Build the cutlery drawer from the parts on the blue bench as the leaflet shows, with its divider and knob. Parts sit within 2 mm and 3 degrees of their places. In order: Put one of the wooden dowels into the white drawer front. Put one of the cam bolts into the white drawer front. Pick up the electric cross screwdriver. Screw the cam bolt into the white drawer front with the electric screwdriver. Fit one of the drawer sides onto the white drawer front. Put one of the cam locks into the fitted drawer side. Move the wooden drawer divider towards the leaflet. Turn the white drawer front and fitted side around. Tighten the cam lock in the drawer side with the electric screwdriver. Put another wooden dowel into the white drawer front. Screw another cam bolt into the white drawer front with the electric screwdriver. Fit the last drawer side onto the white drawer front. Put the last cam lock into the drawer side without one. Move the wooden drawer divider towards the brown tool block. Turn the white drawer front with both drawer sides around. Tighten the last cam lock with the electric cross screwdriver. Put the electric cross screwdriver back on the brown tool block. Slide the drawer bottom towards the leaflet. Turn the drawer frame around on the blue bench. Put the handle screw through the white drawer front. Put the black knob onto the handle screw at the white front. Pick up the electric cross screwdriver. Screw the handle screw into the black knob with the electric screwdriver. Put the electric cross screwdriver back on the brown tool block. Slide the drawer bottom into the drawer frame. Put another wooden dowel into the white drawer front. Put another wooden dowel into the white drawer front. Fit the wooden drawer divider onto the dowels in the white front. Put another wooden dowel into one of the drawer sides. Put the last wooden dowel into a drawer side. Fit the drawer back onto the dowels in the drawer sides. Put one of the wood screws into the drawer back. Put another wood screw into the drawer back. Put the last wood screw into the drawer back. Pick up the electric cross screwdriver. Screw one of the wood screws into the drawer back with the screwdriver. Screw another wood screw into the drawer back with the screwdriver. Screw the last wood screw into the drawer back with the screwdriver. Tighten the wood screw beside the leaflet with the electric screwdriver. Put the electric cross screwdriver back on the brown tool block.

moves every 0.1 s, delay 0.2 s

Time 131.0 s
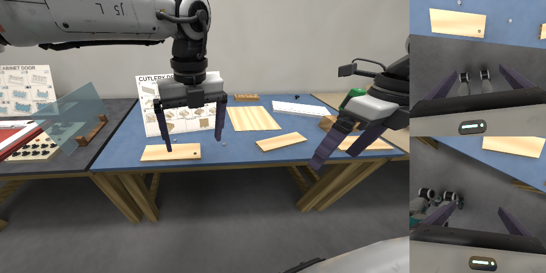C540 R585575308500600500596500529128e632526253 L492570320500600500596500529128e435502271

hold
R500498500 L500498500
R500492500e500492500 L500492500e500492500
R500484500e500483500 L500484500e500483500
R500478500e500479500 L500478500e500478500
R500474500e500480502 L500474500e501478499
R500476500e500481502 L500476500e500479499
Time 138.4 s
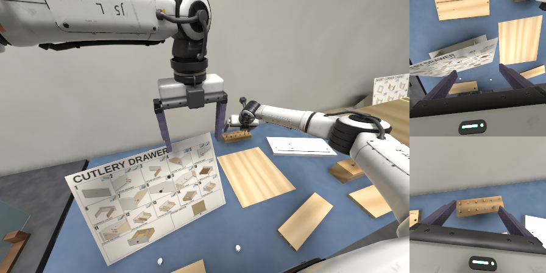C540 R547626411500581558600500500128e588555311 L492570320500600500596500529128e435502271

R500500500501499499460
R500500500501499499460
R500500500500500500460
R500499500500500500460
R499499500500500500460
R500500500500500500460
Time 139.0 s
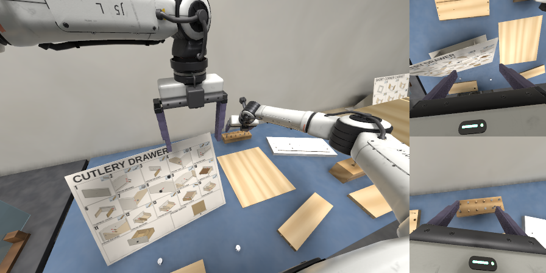C540 R547626411500581559600500500087e589555310 L492570320500600500596500529128e435502271

R500500500500500500461
hold
hold
R501509503
R502518505
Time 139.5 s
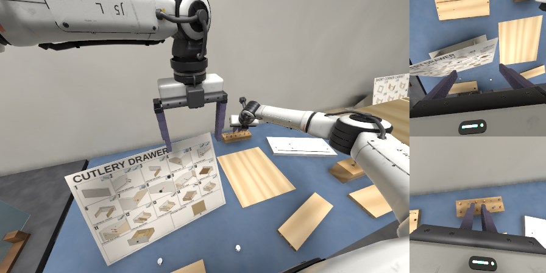C540 R547626411500581559600500501019e589555310 L492570320500600500596500529128e435502271

R502519504
R501514503
R500510502
R500509501
hold
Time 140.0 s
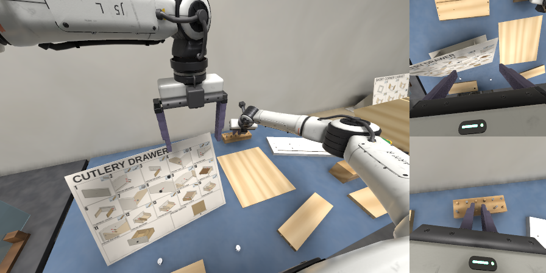C540 R548633413500581559600500500019e585558311 L492570320500600500596500529128e435502271

R500501500
hold
R500500500500500500480
hold
hold
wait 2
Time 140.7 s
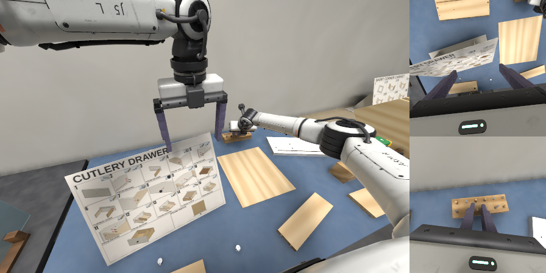C540 R548635413500581559600500501019e585559311 L492570320500600500596500529128e435502271

hold
hold
hold
R500492500
R500484500
R500480500
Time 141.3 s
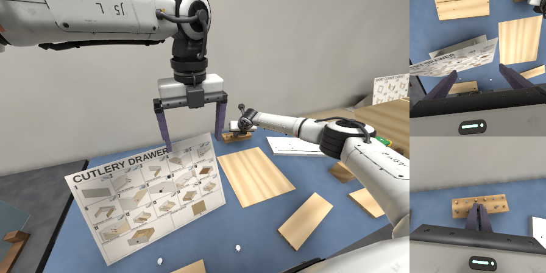C540 R547634413500581559600500501006e585559311 L492570320500600500596500529128e435502271

R501482499
R509481497
R517479493
R526472488
R532467485
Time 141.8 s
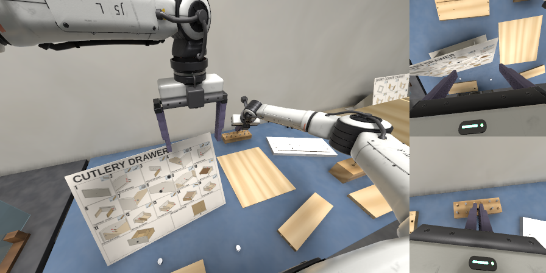C540 R551623411500581559600499500006e592553309 L492570320500600500596500529128e435502271

R534464485
R534464485
R534464485
R532466485
R526472488
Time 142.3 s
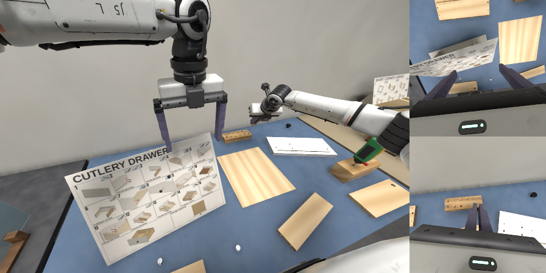C540 R569604402500580559600500501006e609546298 L492570320500600500596500529128e435502271

R519480492
R510490496
R504498499
hold
hold
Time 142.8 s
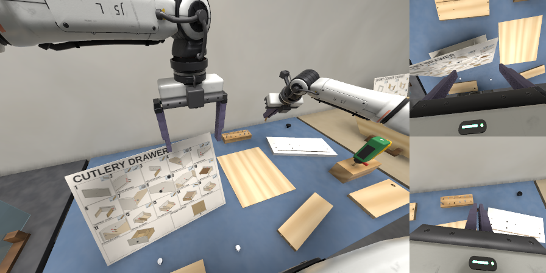C540 R578594398500581559600500501006e615543293 L492570320500600500596500529128e435502271

B499500501
B495500507
B489500519
R499499499 B481499534
R498498499 B473499547
R498499500 L499500499 B466499557
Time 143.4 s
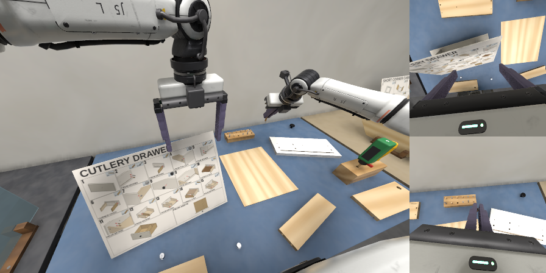C540 R578595398500581559600500501006e614543293 L492570320500600500596500529128e435502271

R499499500 B462498564
L499499499 B459497570
R500500500 B458497573
B458497572
B460497569
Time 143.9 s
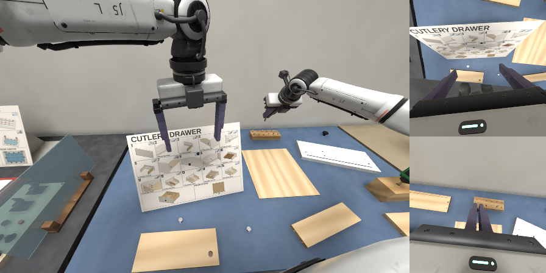C540 R577595399500581559600500501006e614543293 L492570320500600500596500530128e435502271

B463498563
B468498555
R501500500 B474499544
L501501501 B482499532
R502501500 B490500519
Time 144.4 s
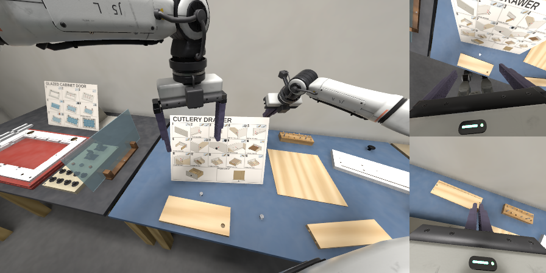C540 R577594399500581559600499500006e614543294 L492570320500600500596500529128e435502271

B497500504
R502501500 L501501501 B500500489
B501500475
R502500500 B500500462
R501500500 L501499500 B499500450
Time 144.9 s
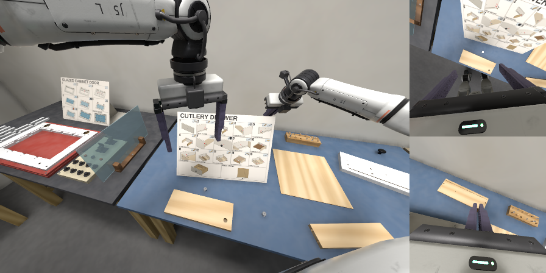C540 R578594398500581559600499500006e615543293 L492570320500600500596500529128e435502271

R501500499 B499500441
R501500499 B500500434
R501500500 L501500500 B500500429
B500500427
B500500429
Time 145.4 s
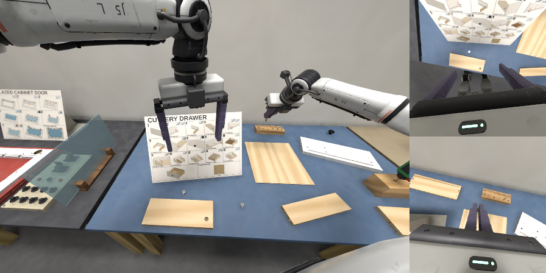C540 R579594398500581559600500501006e615543292 L492570320500600500596500529128e436502271

B500500433
B500500440
B500500450
R499500500 L499500500 B500500462
B500500474
